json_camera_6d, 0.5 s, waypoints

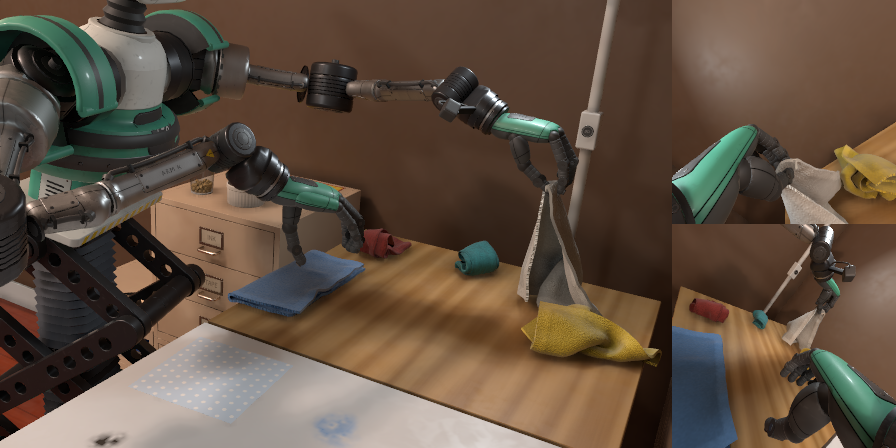R -18 37 1042, 18 89 41, 92 -30 25, 60, tips 15 9 125, 21 84 125, 4 84 125, -12 85 121, -28 87 109. L 339 -57 1093, 35 93 10, -81 24 54, 0, tips 17 -43 122, 20 -59 125, 4 -56 124, -13 -53 122, -27 -54 109. Base. Camera 670, 7 -94 -33
{"right": {"position": [-0.018, 0.037, 1.042], "rotation": [-0.350, -0.328, 0.877, 0.919, -0.303, 0.253], "gripper": 0.060, "thumb": [0.015, 0.009, 0.125], "index": [0.021, 0.084, 0.125], "middle": [0.004, 0.084, 0.125], "ring": [-0.012, 0.085, 0.121], "little": [-0.028, 0.087, 0.109]}, "left": {"position": [0.339, -0.057, 1.093], "rotation": [-0.476, 0.269, -0.837, -0.809, 0.239, 0.537], "gripper": 0.000, "thumb": [0.017, -0.043, 0.122], "index": [0.020, -0.059, 0.125], "middle": [0.004, -0.056, 0.124], "ring": [-0.013, -0.053, 0.122], "little": [-0.027, -0.054, 0.109]}, "base": [0.000, 0.000, 0.000]}

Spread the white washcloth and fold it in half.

{"right": {"position": [-0.018, 0.037, 1.042], "rotation": [-0.350, -0.328, 0.877, 0.919, -0.303, 0.253], "gripper": 0.060, "thumb": [0.015, 0.009, 0.124], "index": [0.021, 0.084, 0.125], "middle": [0.004, 0.084, 0.125], "ring": [-0.012, 0.085, 0.121], "little": [-0.027, 0.087, 0.109]}, "left": {"position": [0.332, -0.129, 1.069], "rotation": [-0.577, 0.238, -0.781, -0.765, 0.177, 0.619], "gripper": 0.000, "thumb": [0.017, -0.056, 0.116], "index": [0.020, -0.047, 0.121], "middle": [0.004, -0.052, 0.123], "ring": [-0.013, -0.053, 0.122], "little": [-0.027, -0.054, 0.109]}, "base": [0.000, 0.000, 0.000]}
